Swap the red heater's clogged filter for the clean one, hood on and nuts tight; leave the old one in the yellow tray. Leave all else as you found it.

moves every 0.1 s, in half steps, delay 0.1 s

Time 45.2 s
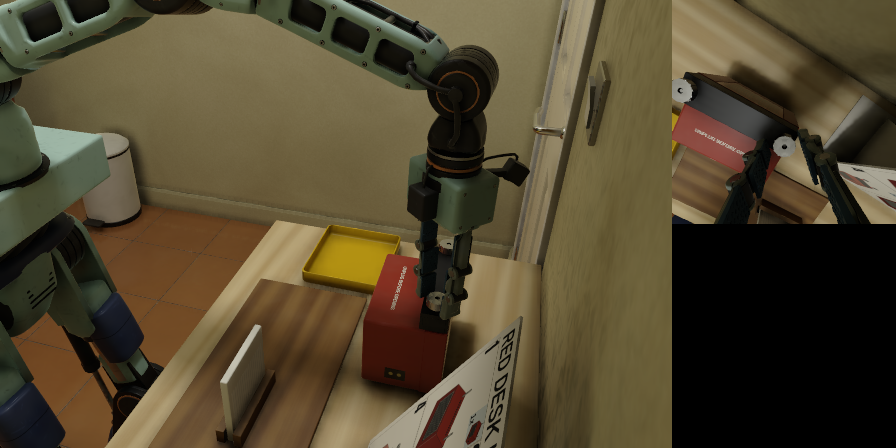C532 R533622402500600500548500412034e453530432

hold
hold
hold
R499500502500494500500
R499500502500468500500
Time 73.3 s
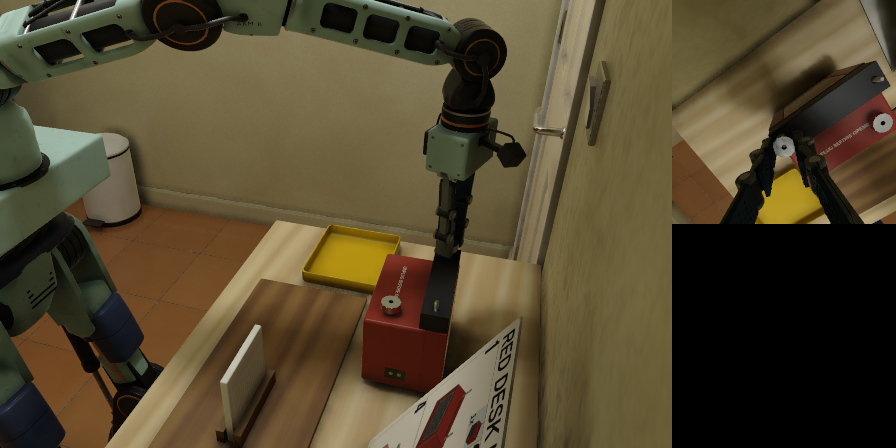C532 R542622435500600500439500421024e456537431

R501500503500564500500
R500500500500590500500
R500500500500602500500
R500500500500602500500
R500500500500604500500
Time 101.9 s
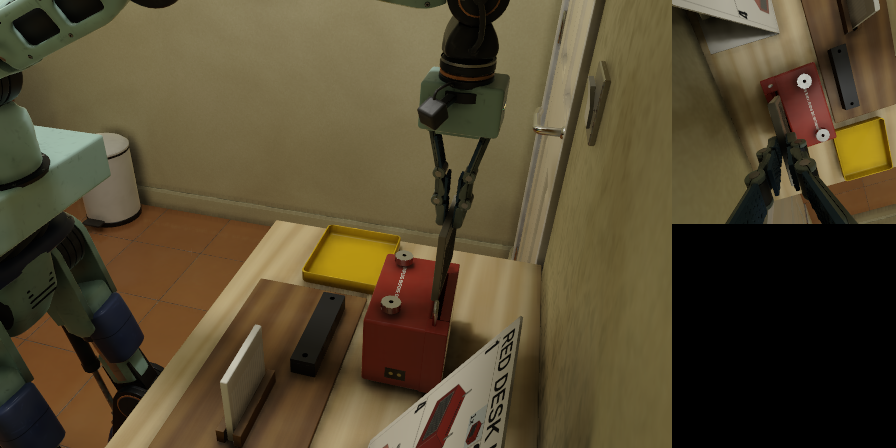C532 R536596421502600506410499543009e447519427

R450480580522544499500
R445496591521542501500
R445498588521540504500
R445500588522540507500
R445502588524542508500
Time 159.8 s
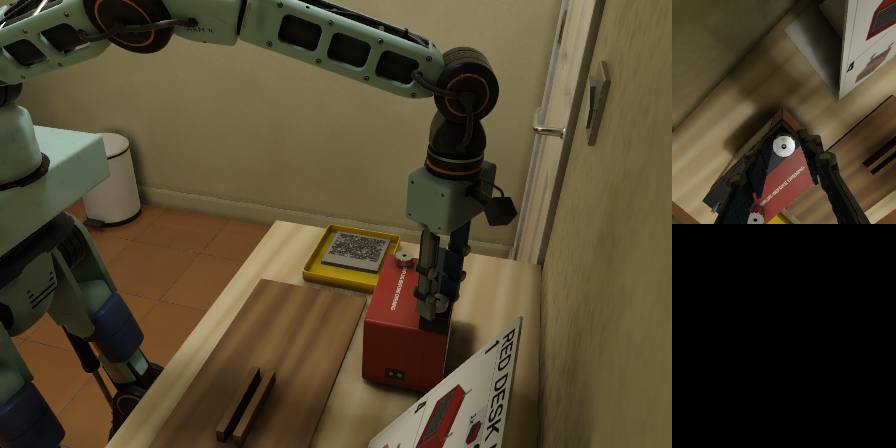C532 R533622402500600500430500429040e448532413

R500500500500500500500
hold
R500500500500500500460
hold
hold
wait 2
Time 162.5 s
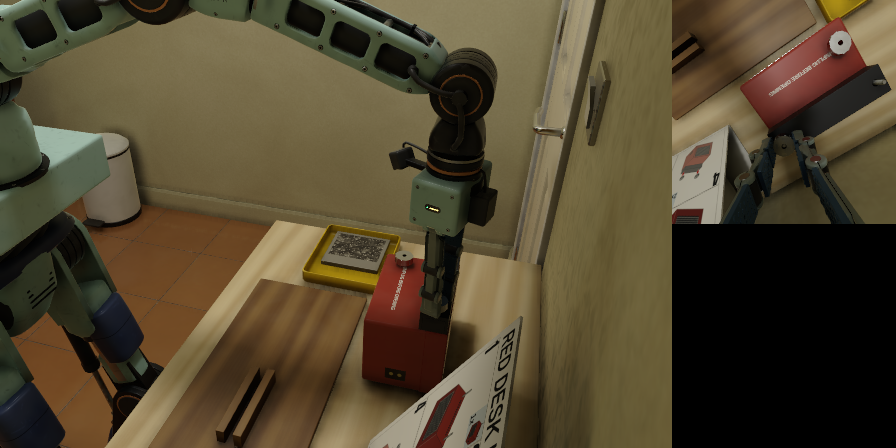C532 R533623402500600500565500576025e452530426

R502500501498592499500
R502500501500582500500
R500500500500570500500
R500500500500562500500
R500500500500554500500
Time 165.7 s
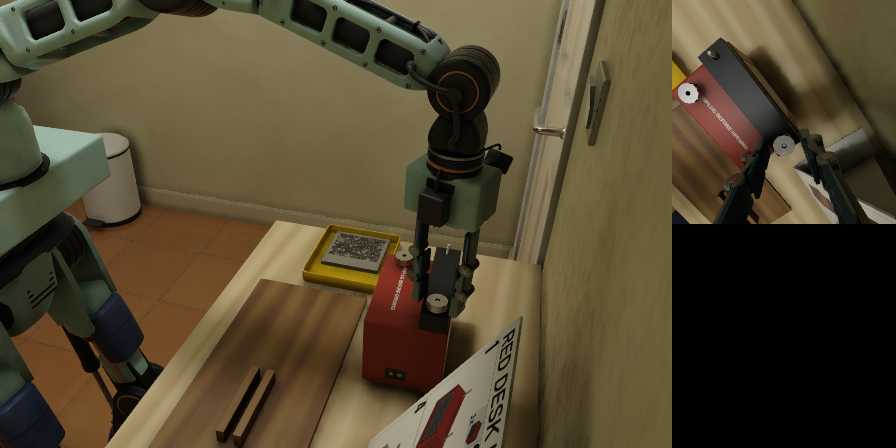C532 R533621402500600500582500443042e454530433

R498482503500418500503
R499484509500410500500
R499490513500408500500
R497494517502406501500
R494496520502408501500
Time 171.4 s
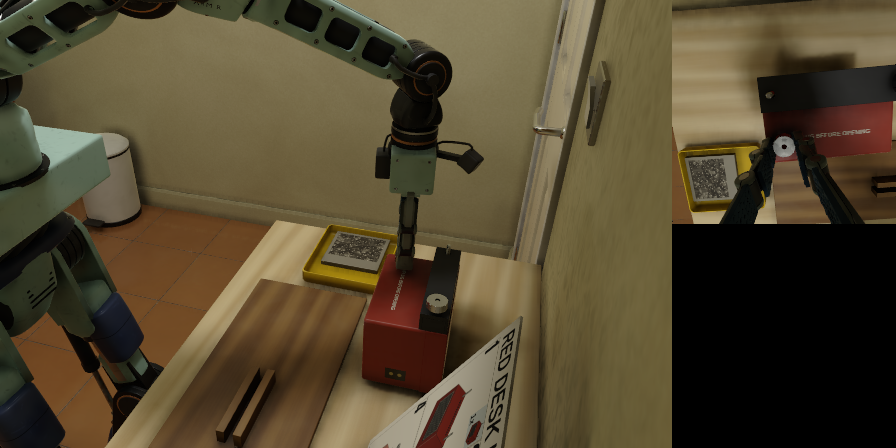C532 R526630437500600500489500401025e447525420

R500480500
R503458499
R510442499
R521440497
R541458495
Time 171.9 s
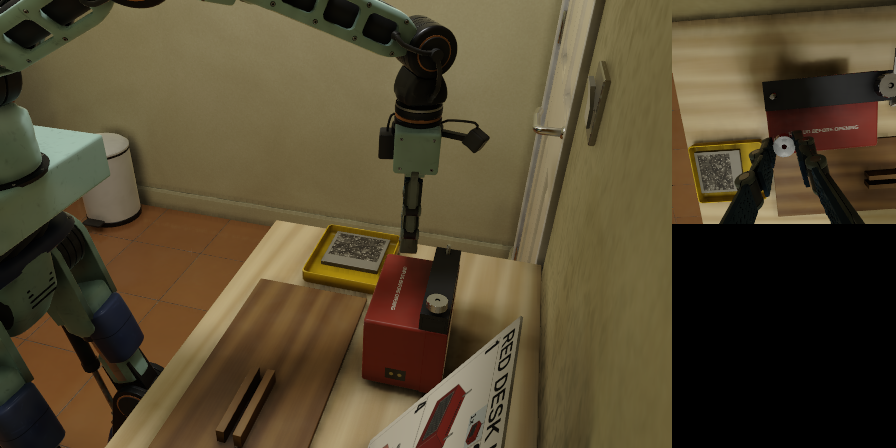C532 R528618437500600500489500401025e446522421

R556484493
R556500493500500500500
R546504494
R531508496
R518512497
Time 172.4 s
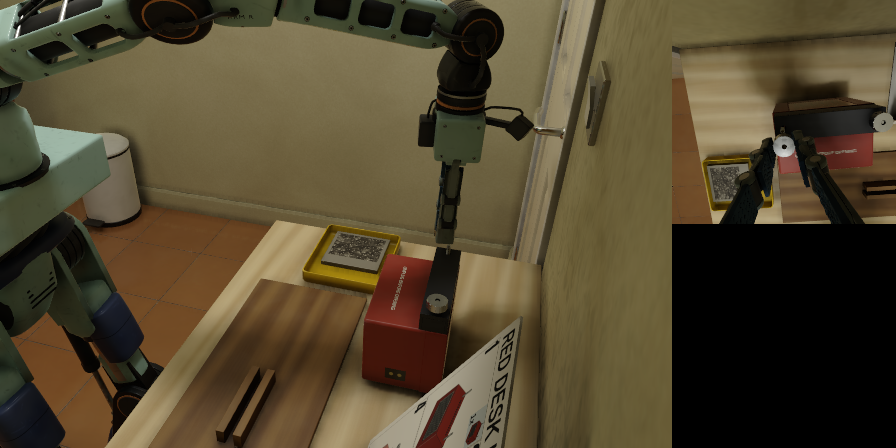C532 R540617435499600500489500401025e454533427

R508510498
hold
R500500500
hold
hold
R502500501
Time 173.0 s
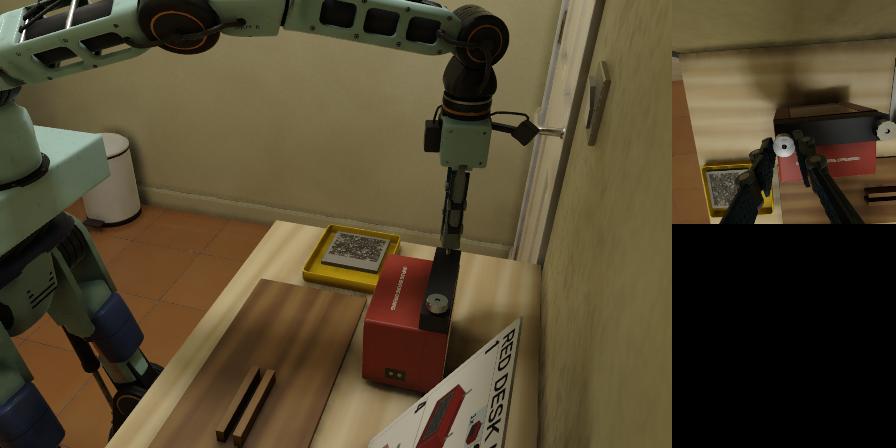C532 R542618435500600500489500401025e455537428

R503502499
R502506501
R500508500
R500508500
R500510500
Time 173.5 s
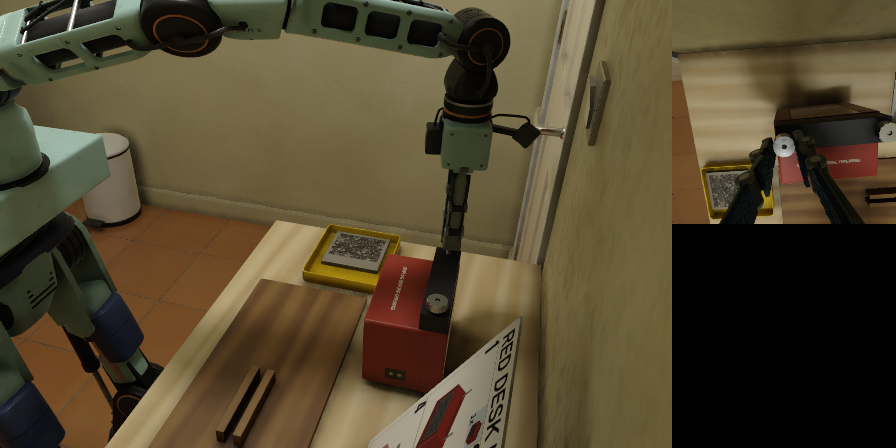C532 R542619435500600500489500401025e456538428

R500510500
R500508500
R500508500
R500510500
hold
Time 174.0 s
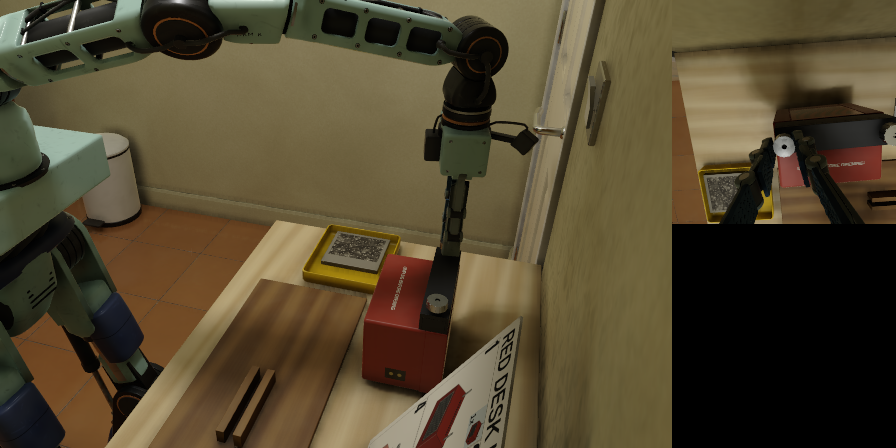C532 R542622435500600500489500401025e456539428

R500500500
hold
hold
hold
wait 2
R502502501500516500500
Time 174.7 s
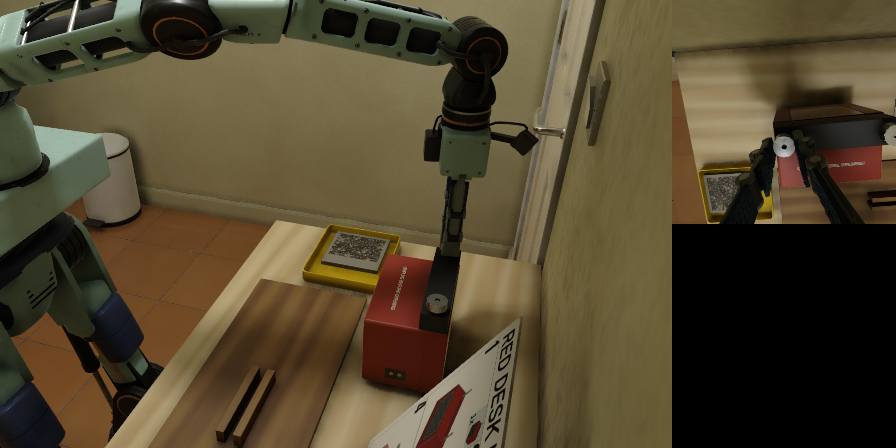C532 R542622435500600500489500401025e456538428

R502502501500536500500
R502504501500564500500
R502504501500590500500
R502504501500602500500
R502504501501604498500
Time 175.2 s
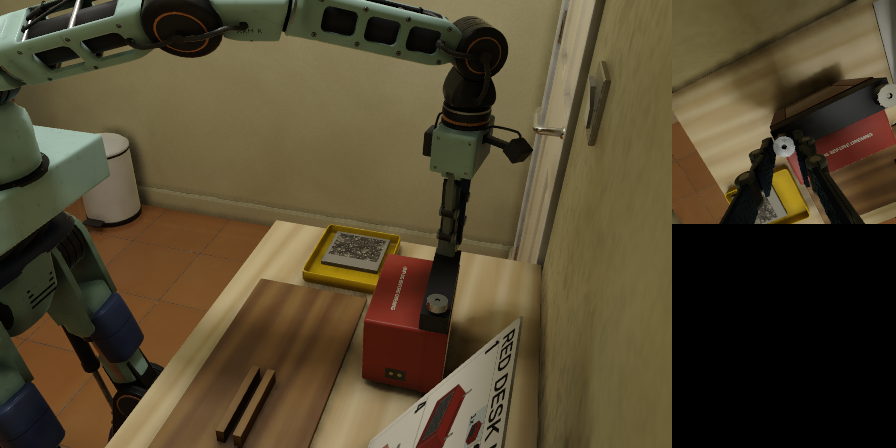C532 R542622435500600500438500421025e456538430

R502504501501604498500
R502504501502604501500
R503502502502606501500
R503502502500606500500
R503502502500604500500
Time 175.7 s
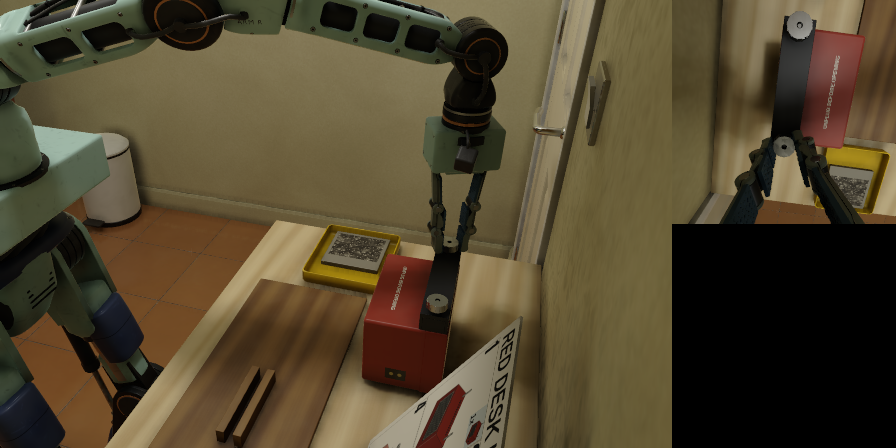C532 R542622435499600500400499509025e456536433

R503502502500604500500
R503502502500606500500
R503502502500604500500
R503502502500604500500
R504502500500606500500
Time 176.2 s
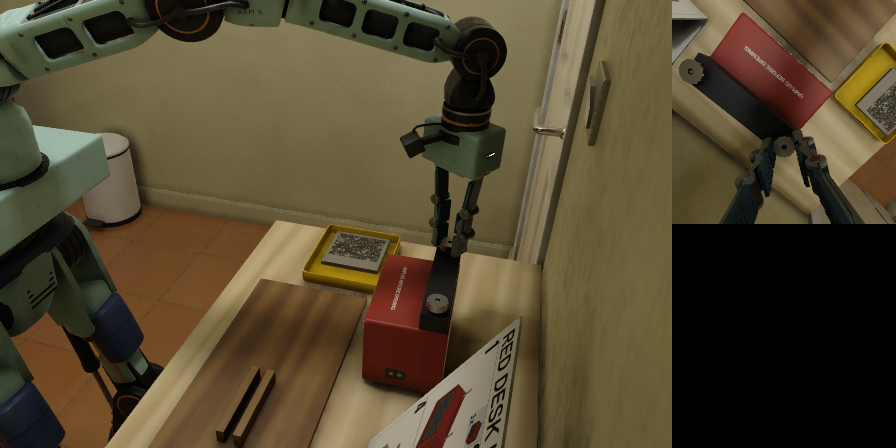C532 R542622435499600500453499588025e456535437

R504502500501604498500
R504502500501604498500
R502502501500602500500
R502502501500604500500
R502502501500604500500
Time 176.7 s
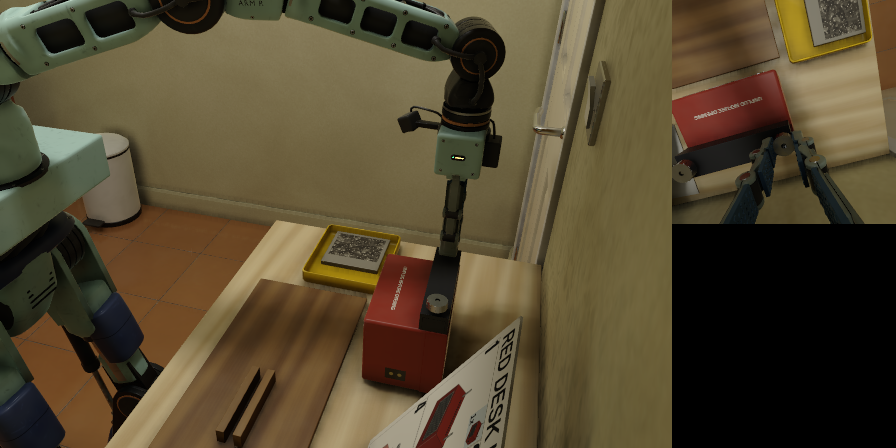C532 R542622435500600500548500588024e456534440

R502502501500604500500
R502502501500604500500
R502502501500604500500
R502502501500604500500
R503502502500604500500
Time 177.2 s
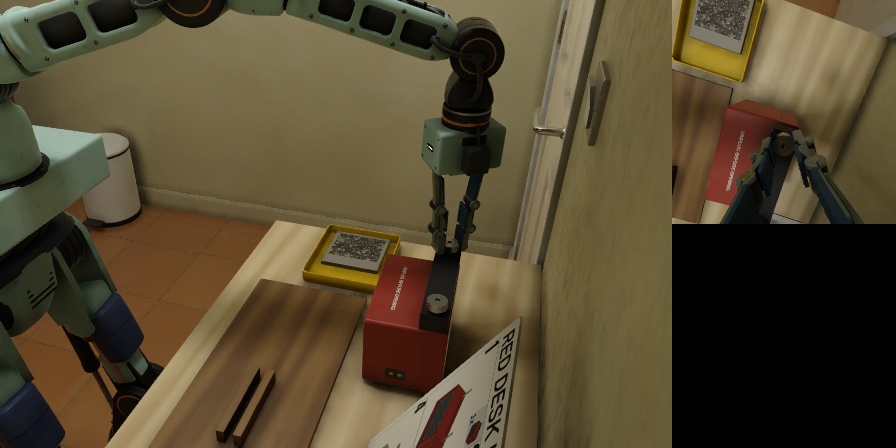C532 R542622435500600500600500508024e457535444

R503502502500604500500
R503502502500596500500
R502502501500560500500
R502502501500520500500
hold
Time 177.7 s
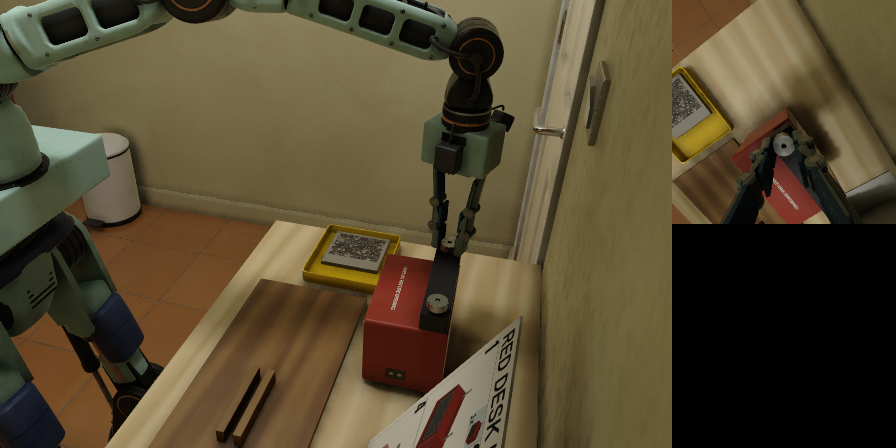C532 R542622435500600500578500437024e457535446

R503502502500500500500
hold
R500500500
hold
hold
hold
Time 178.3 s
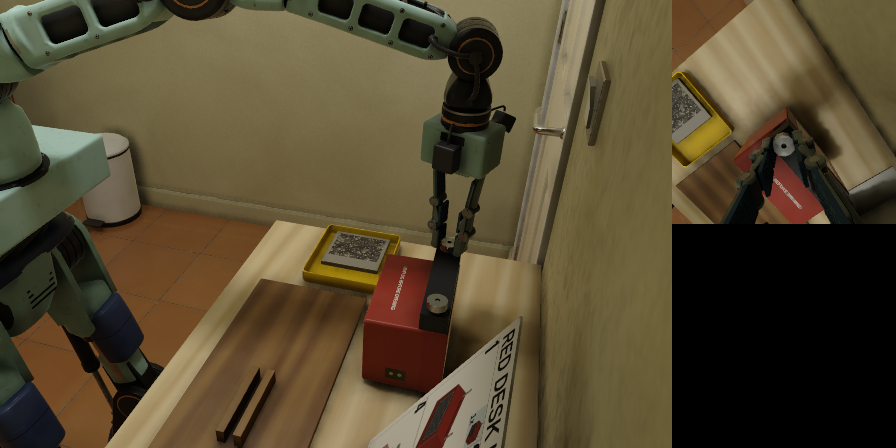C532 R542622435500600500578500437024e457535446

R502502501500484500516
R503502502500464500500
R503502502500432500500
R501500498500404500500
R499500497500392500500
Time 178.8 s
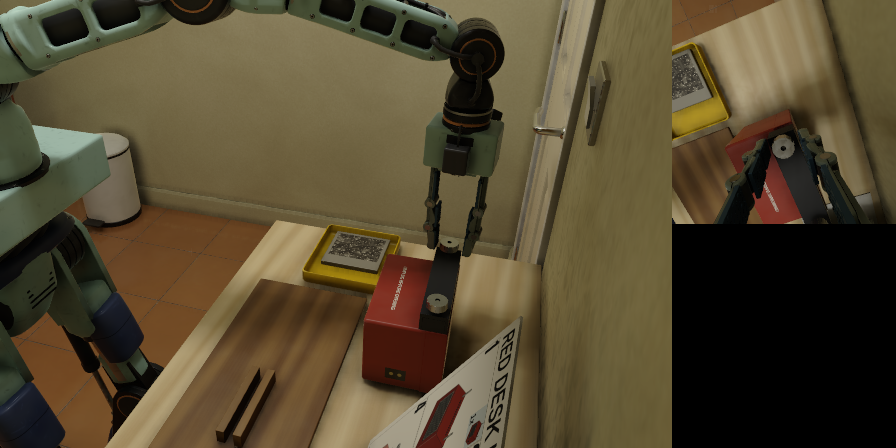C532 R543622435500600500598500481040e457535445

R498500499500392500500
R499500502500390500500
R500498500500390500500
R501500498500392500500
R500500500500390500500
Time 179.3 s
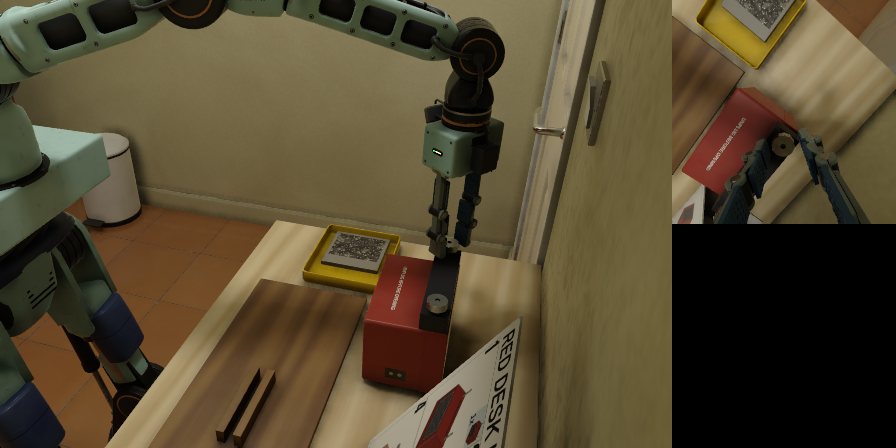C532 R542622435500600500567500575040e457535441

R500500500500390500500
R500498500500390500500
R500500500500392500500
R500500500500392500500
R500500500500392500500
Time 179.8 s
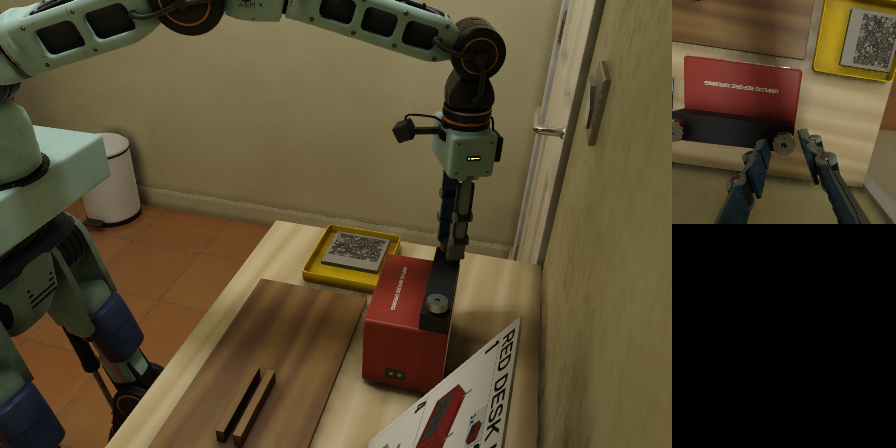C532 R542622435500600500469500595040e456535437

R500500500500392500500
R500500500500390500500
R500500500500390500500
R500500500500392500500
R500500500500392500500
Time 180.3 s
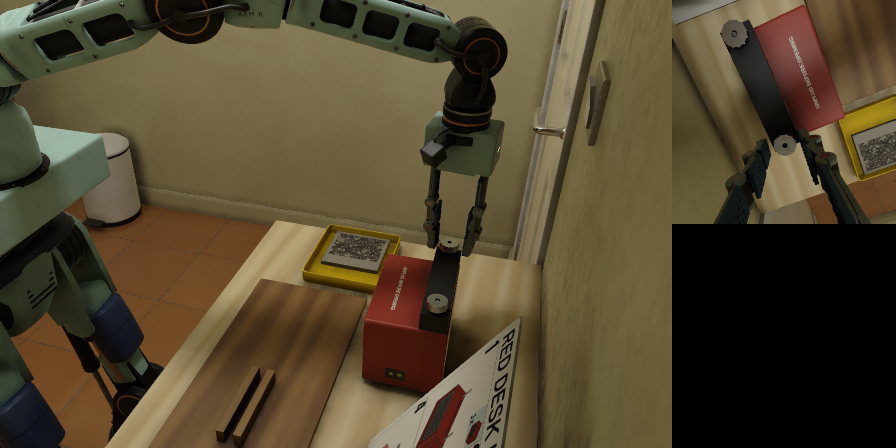C532 R542622435500600500405500531040e456536435

R500500500498390499500
R500500500498390499500
R500500500500390500500
R500500500500400500500
R500500500500438500500
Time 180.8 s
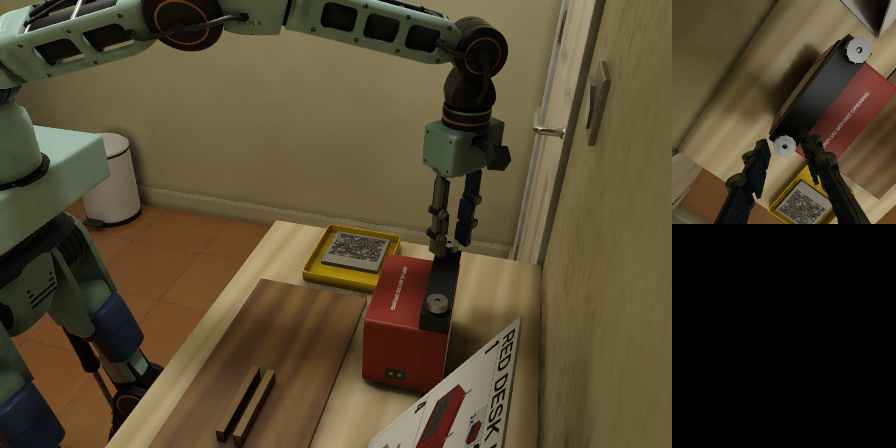C532 R543622435500600500431500428040e456537431

R500500500500478500500
R500500500500496500500
hold
R500500500500500500474
hold
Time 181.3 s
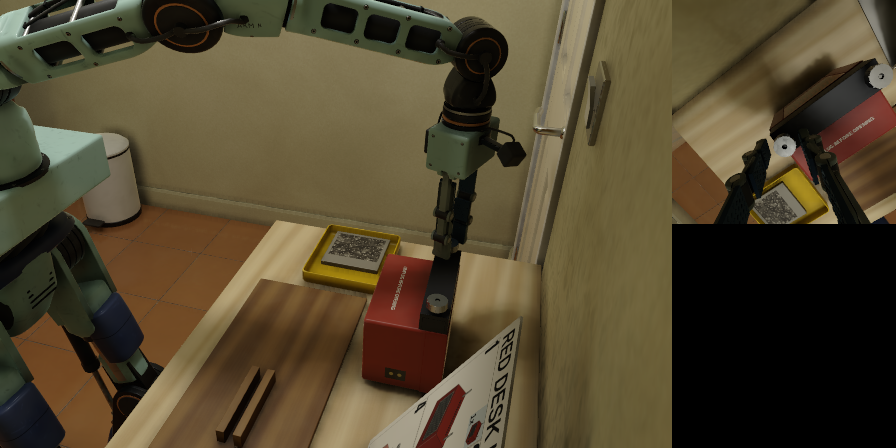C532 R542622435500600500438500421040e456537431

hold
hold
hold
hold
R502500501500506500500
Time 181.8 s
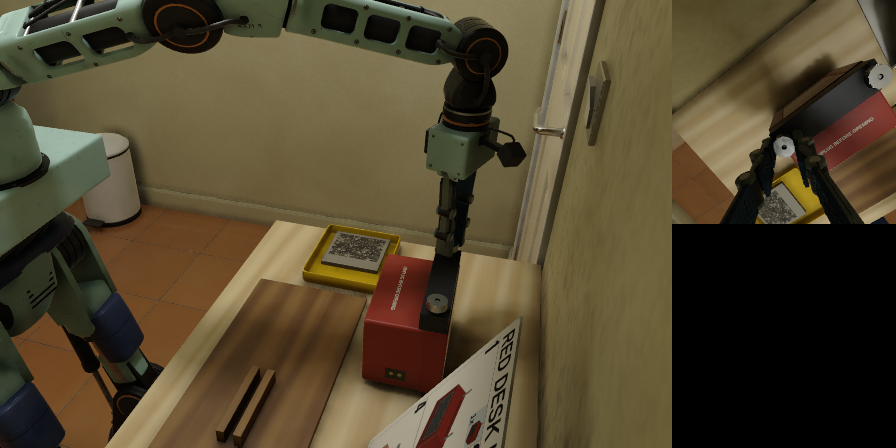C532 R542622435500600500438500421024e456537431

R502500501500534500500
R502500501500566500500
R502500501500590500500
R501500503501604498500
R501500503500610500500
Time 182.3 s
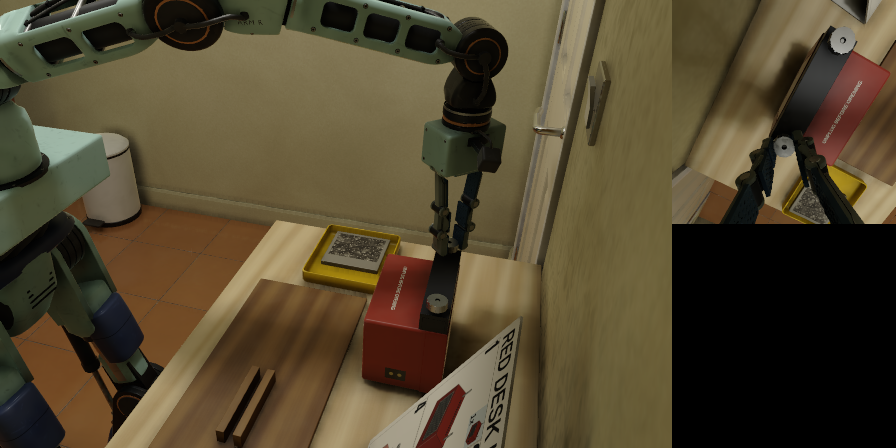C532 R542622435500600500403500474024e456536433

R503500502500610500500
R503500502501608498500
R503500502501608498500
R503500502500610500500
R503500502500610500500
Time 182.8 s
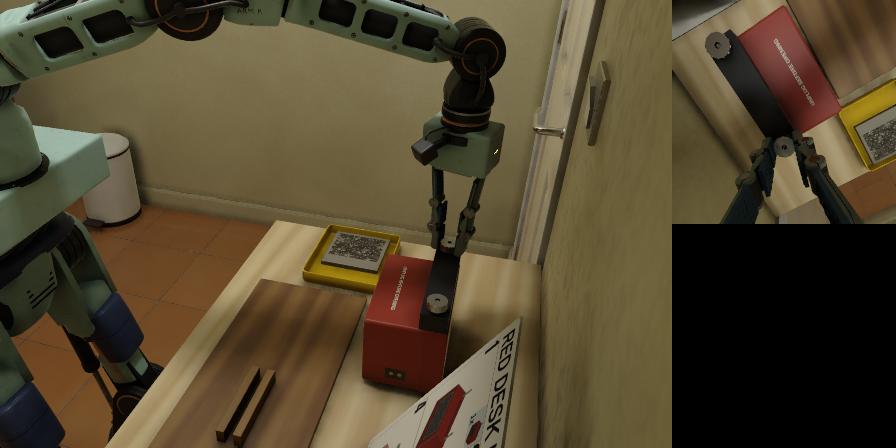C532 R542622435499600500429500570024e456535436

R503500502501610498500
R503500502501610498500
R504500500500610500500e500502507
R504500500500610500500
R504500500501610498500
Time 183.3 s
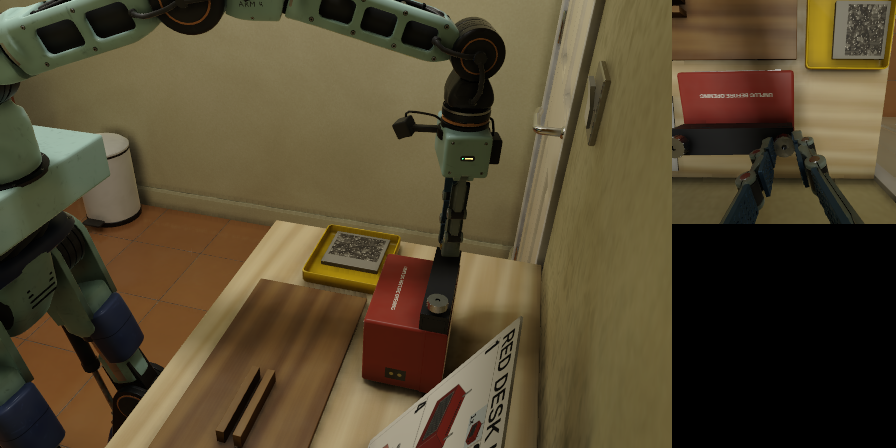C532 R542622435499600500524500597024e456535439

R504500500499610497500
R504500500500610500500
R506500499500612500500
R503500499498610499500
R503500499499610497500
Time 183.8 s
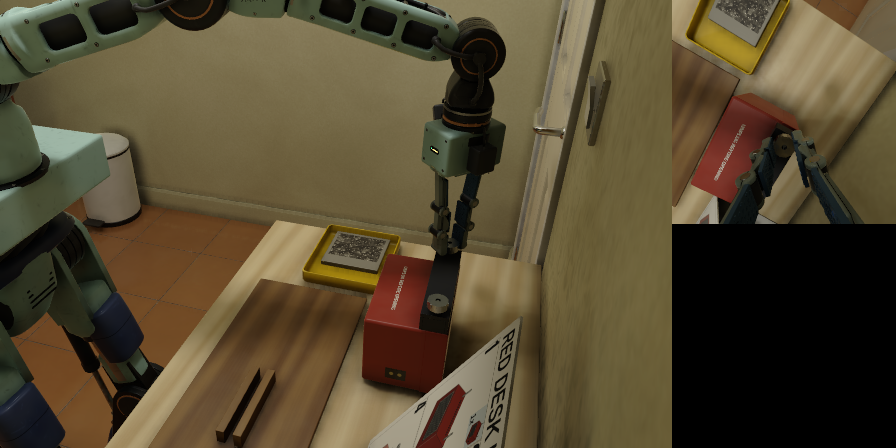C532 R542622435499600500596501528024e457535443

R504500498498610499500
R504500498500608500500
R501500498500608500500
R501500498498610499500
R501500498500610500500
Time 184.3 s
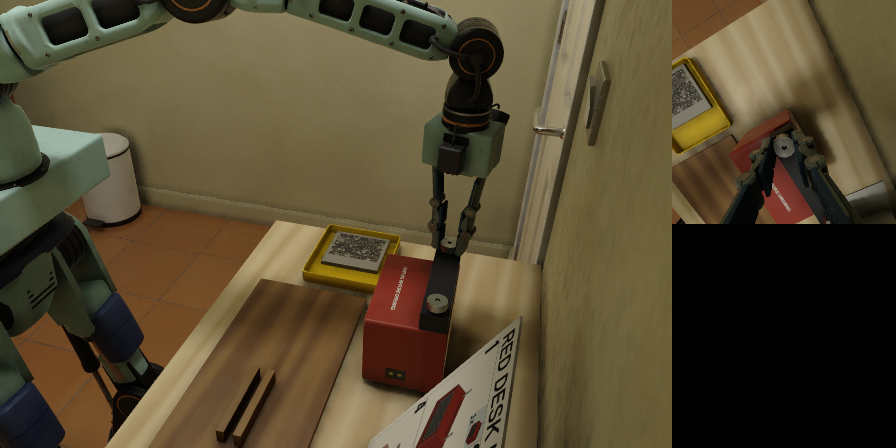C532 R542622435500600500573500432024e457535447

R501500498500602500500
R501498498498564499500
hold
R500498500500502500500
hold
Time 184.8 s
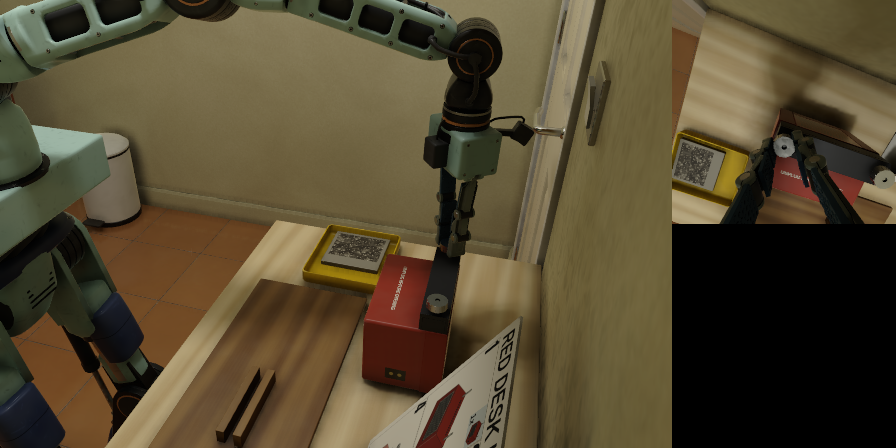C532 R542622435500600500532500405024e457535448

R500498500500498500516
R500498500500484500500
R500500500500466500500
R500502500500436500500
R500502500500410500500
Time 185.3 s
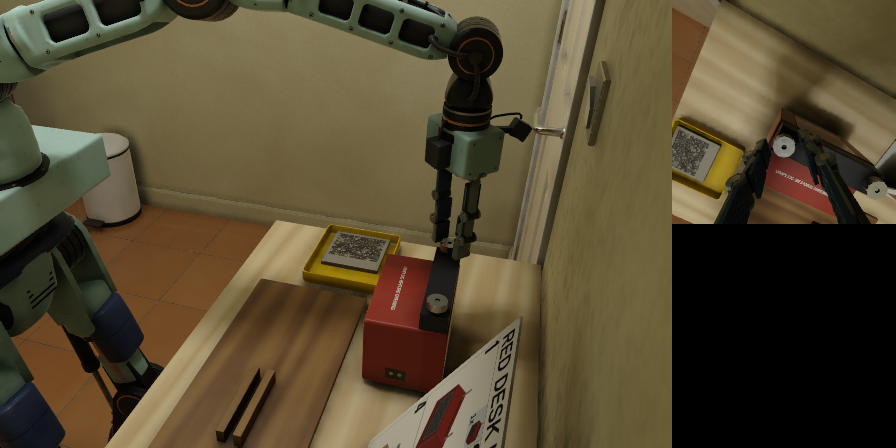C532 R542622435500600500557500418040e457535447

R500500500500400500500
R500500500498396499500
R500500500498396499500
R500500500500398500500
R498500499500398500500
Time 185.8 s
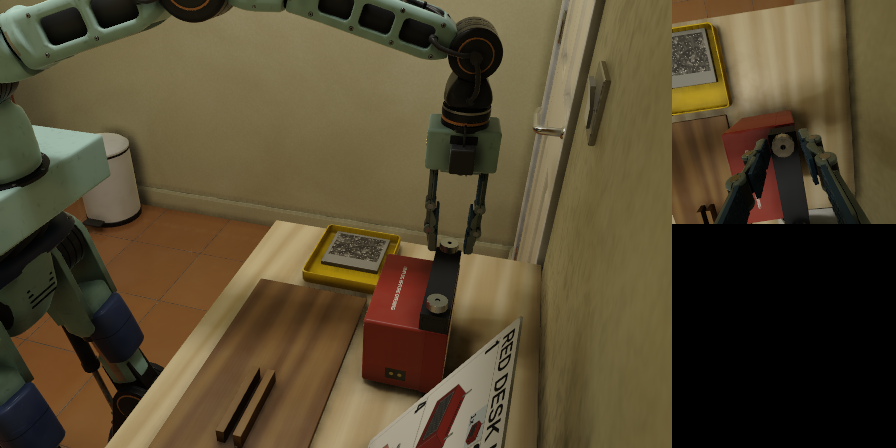C532 R542622435500600500600500501040e457534444

R498500499500396500500
R500500500500396500500
R500502500499396502500
R500502500499398502500
R500500500500398500500
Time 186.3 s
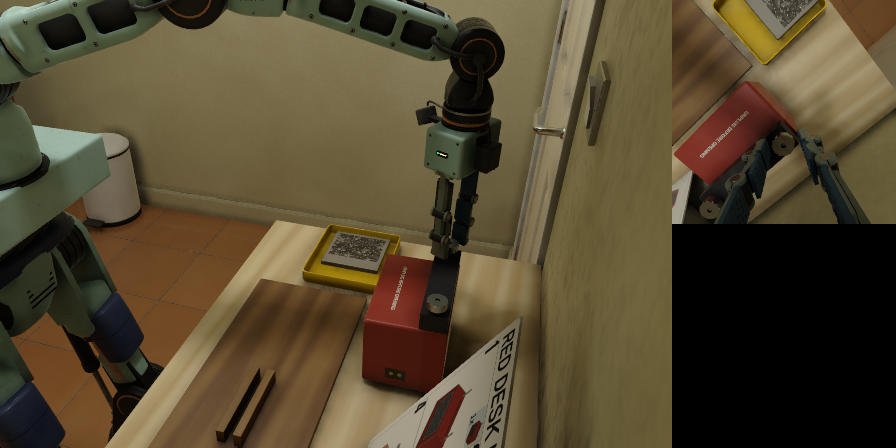C532 R542622435500600500554500584040e457535441

R500498500500398500500
R500498500500396500500
R502500501500396500500
R500500500500398500500
R500500500500396500500
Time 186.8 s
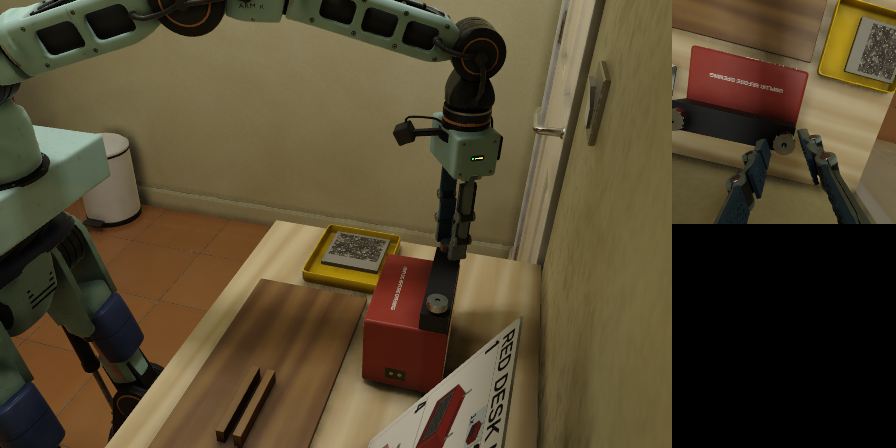C532 R542622435500600500460500592040e456535437

R500500500500398500500
R500500500500396500500
R500500500500396500500
R500502500500396500500
R500502500500398500500
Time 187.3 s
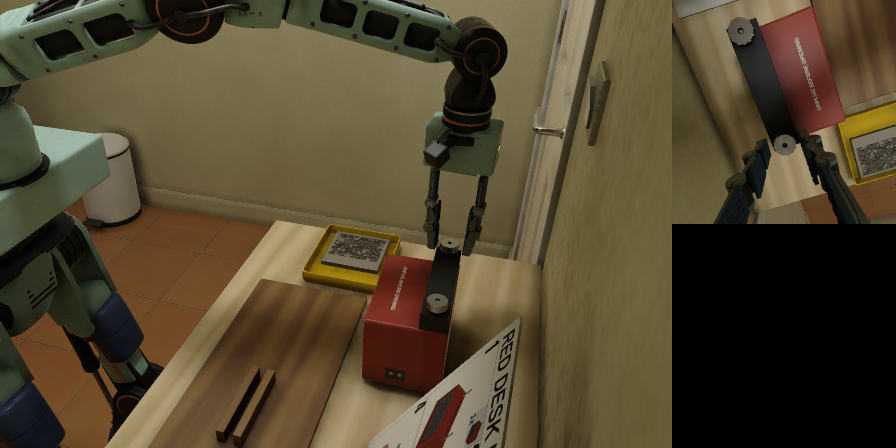C532 R543622435500600500401500517040e456536434

R500500500500398500500
R500500500498398499500
R500500500498396499500
R500500500500402500500
R500500500500440500500
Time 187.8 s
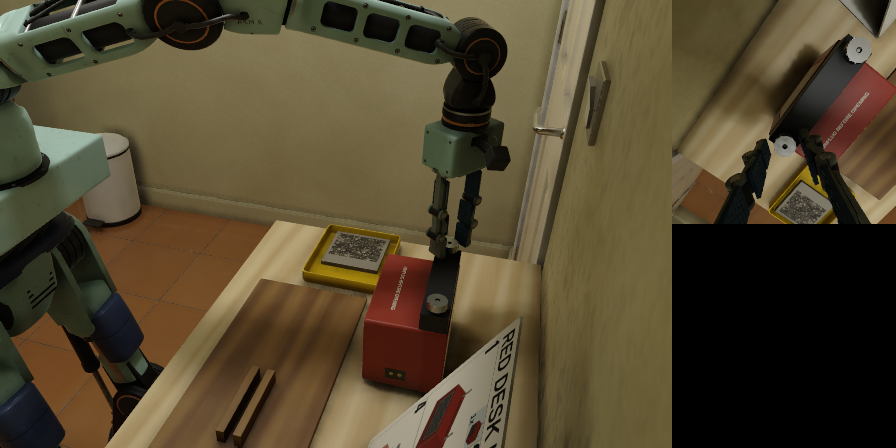C532 R542622435500600500424500435040e456537432

hold
hold
hold
R500500500500500500474
hold
hold
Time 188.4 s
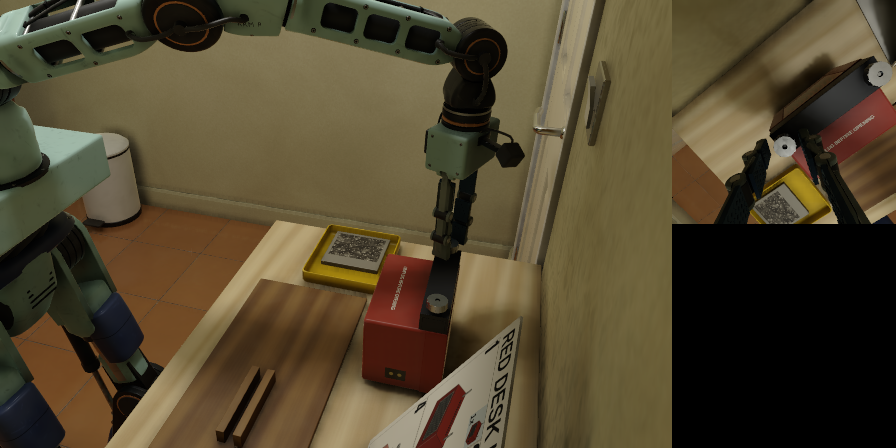C532 R542622435500600500437500422035e456537431

hold
hold
hold
R502500501500506500500
R502500501502534501500
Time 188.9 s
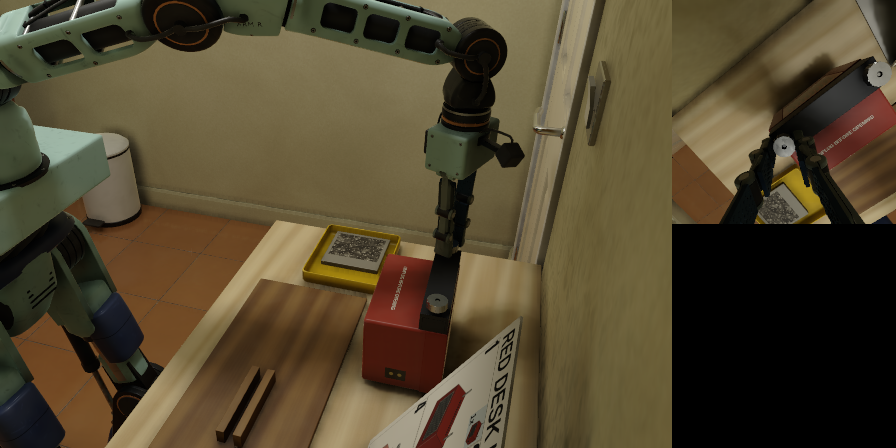C532 R542622435500600500436500423025e456537431

R502500501501566498500
R502500501500590500500
R502500501500604500500
R502500501501608498500e501494503
R502500501500610500500
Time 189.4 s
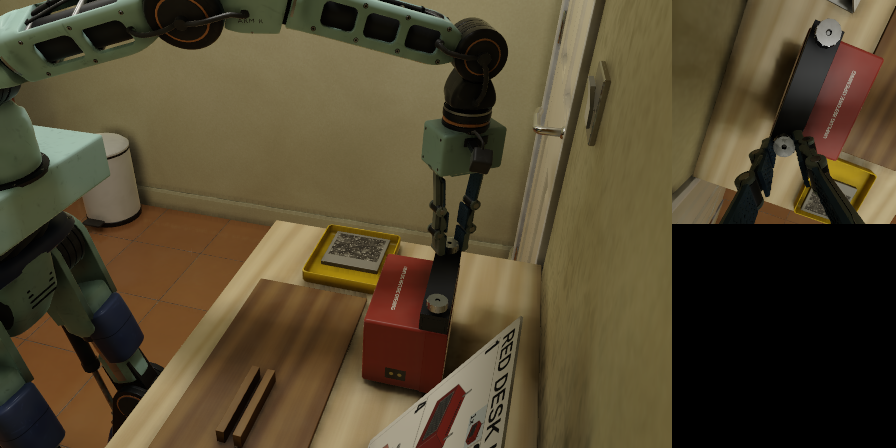C532 R542622435500600500401500486025e456536433

R502500501500608500500
R503500502501608498500
R503500502500610500500
R503500502500610500500
R503500502501610498500
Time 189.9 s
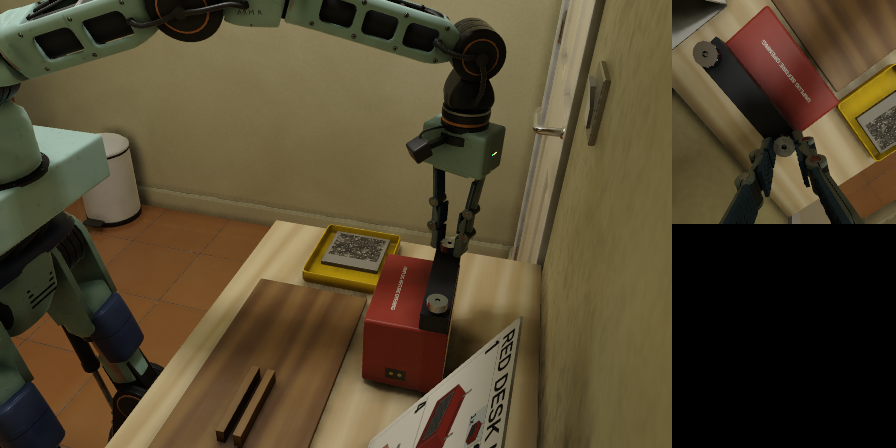C532 R542622435499600500430500571025e456536436

R504500500501608498500
R504500500500610500500
R504500500500610500500
R503500499499610497500
R503500499499610497500
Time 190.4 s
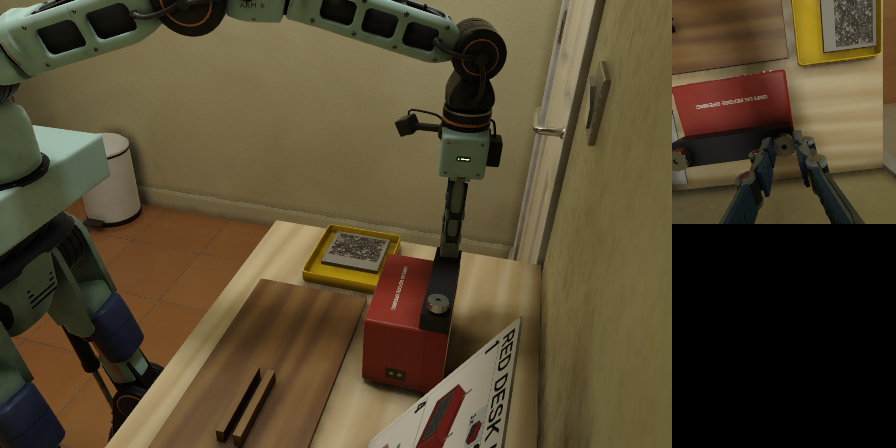C532 R542622435499600500536500593025e456535440

R504500500500608500500
R503500499500610500500
R503500499498610499500
R503500499498608499500
R504500498500610500500
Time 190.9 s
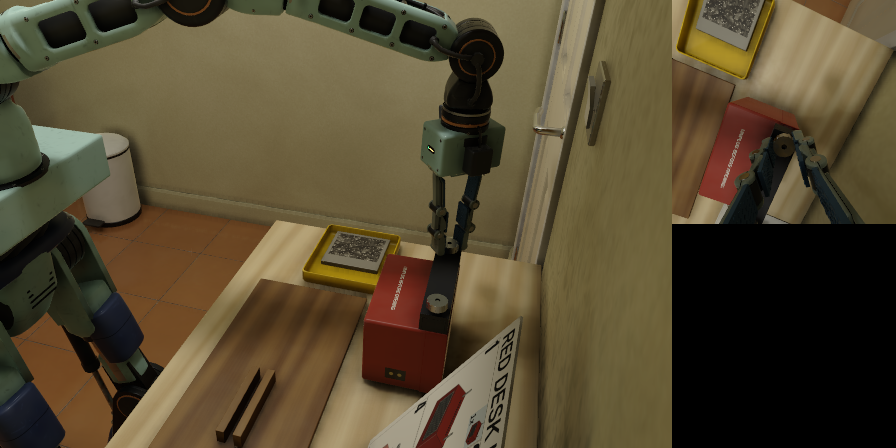C532 R542622435500600500599500516025e457535444

R503500499500610500500
R501500498500610500500
R501500498500608500500
R501500498500608500500
R501498498500602500500
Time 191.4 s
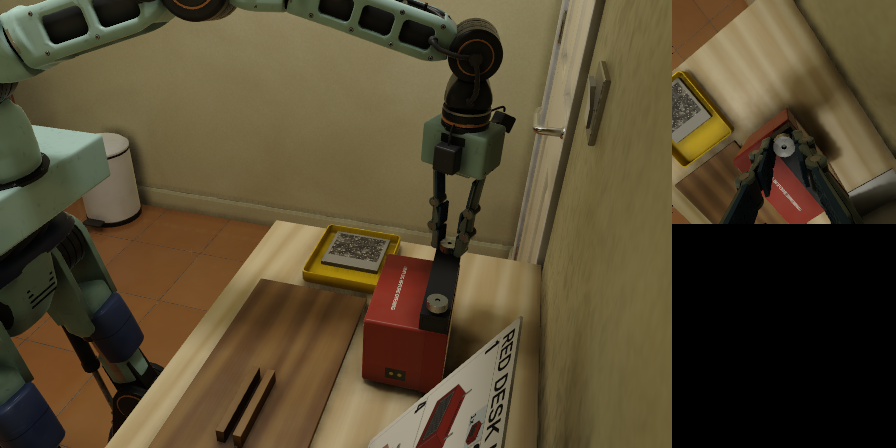C532 R542622435500600500571500430025e457535447

R501498498500564500500
hold
hold
R501498498500500500500
hold
R501498498500498500515
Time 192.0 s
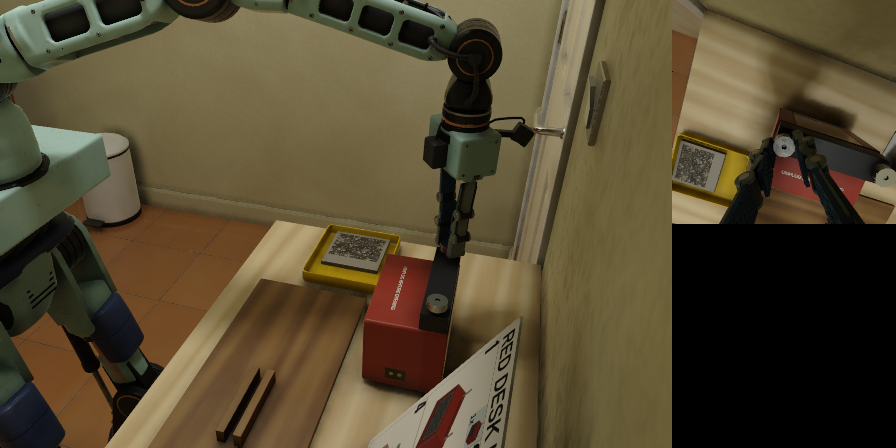C532 R542622435500600500530500405025e457536449

R501498498500484500500
R498500499500464500500
R499502502500436500500
R499502502500410500500
R500500500500398500500
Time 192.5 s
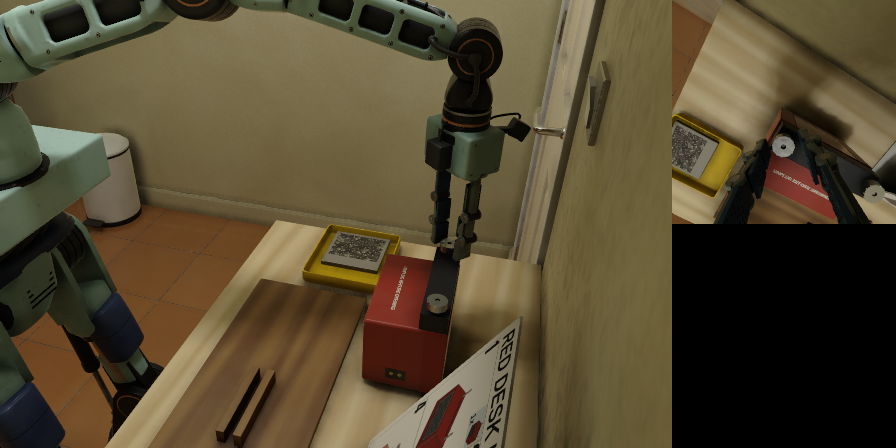C532 R542622435500600500562500422041e457535447

R501500498500396500500
R501500498500396500500
R500500500500396500500
R500500500500396500500
R500500500500396500500
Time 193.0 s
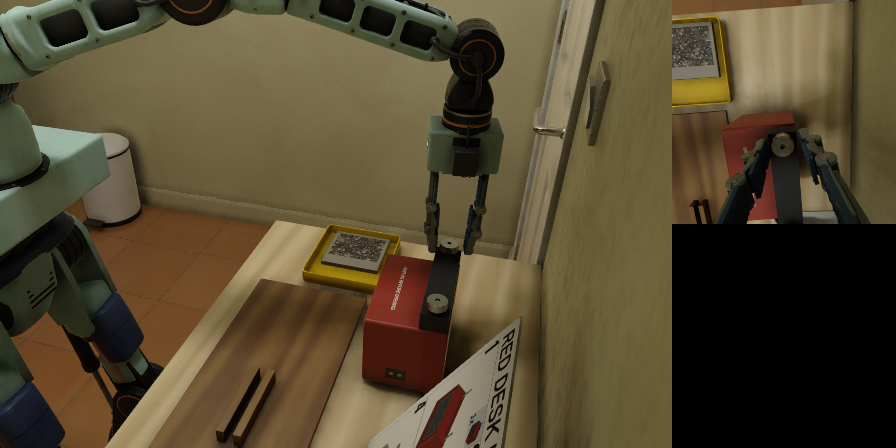C532 R543622435500600500600500499041e457535444

R500500500500398500500
R500500500500396500500
R500500500500396500500
R499500502500396500500
R500500500500396500500
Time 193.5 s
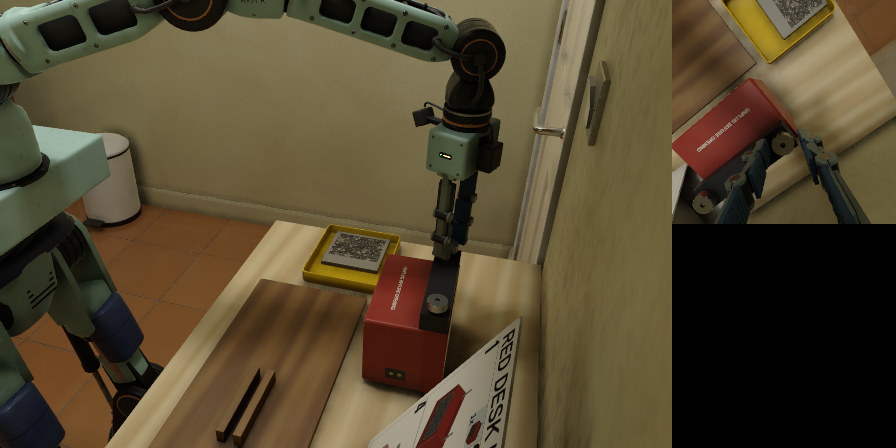C532 R543622435500600500547500588041e457535440

R500500500500398500500
R500500500500398500500
R498500499500396500500
R500500500500396500500
R500500500500396500500
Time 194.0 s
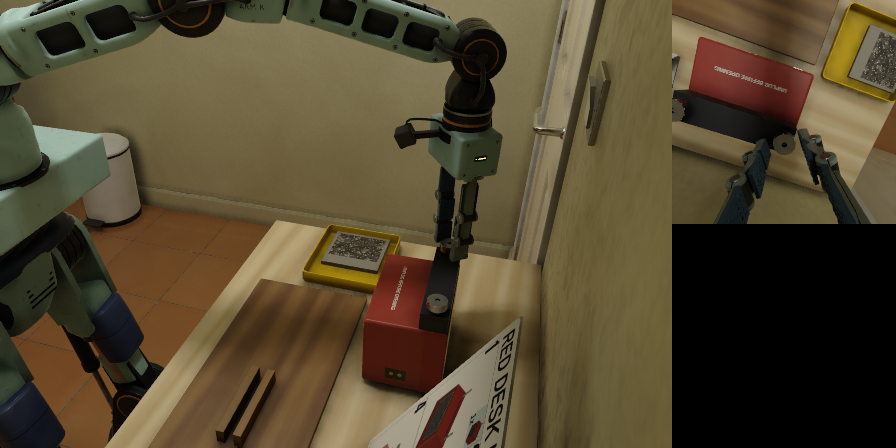C532 R542622435500600500452500588041e456535437

R500500500498396499500
R500502500498396499500
R500500500500396500500
R500500500500398500500
R500500500500396500500
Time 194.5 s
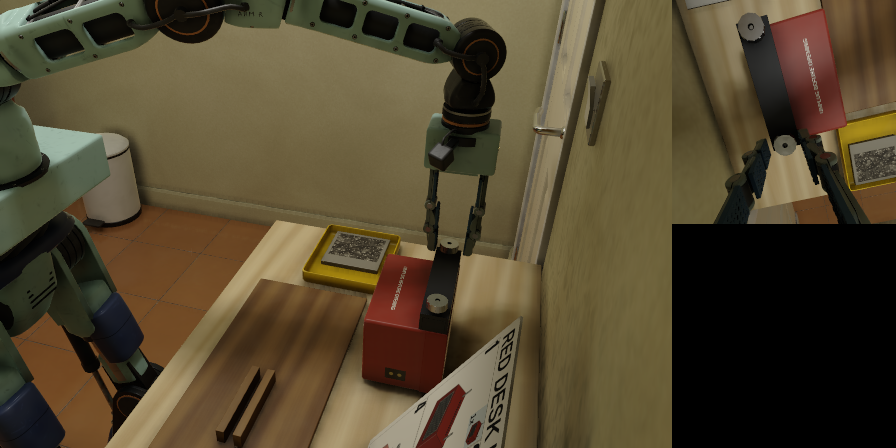C532 R543622435500600500400500508041e456536434

R500500500500396500500
R500500500500396500500e499508483
R500500500500404500500
R500500500500440500500
R500500500500480500500
